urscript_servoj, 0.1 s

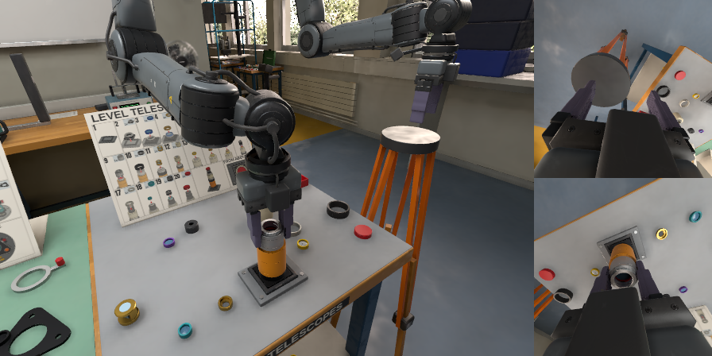R joints 1 10 7 82 -61 -79 79, 397 -293 955, 0 0 -100, -43 -90 0, 46. L joints 10 -1 -8 92 0 -102 8, 487 184 1078, 0 0 -100, 0 -100 0, 94. Torso joints 725. Base. Camera 654 -563 1272, -61 63 -48, 74 68 -4
servoj([0.0168, 0.1719, 0.1277, 1.4397, -1.0727, -1.3832, 1.3825]) # right
rq_move(131) # right
servoj([0.1804, -0.0260, -0.1332, 1.6033, -0.0073, -1.7857, 0.1428]) # left
rq_move(0) # left
set_torso([0.725])
set_base([0.000, 0.000, 0.0000])

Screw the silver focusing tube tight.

servoj([-0.0196, 0.1013, 0.1813, 1.4822, -0.8655, -1.4384, 1.5832]) # right
rq_move(158) # right
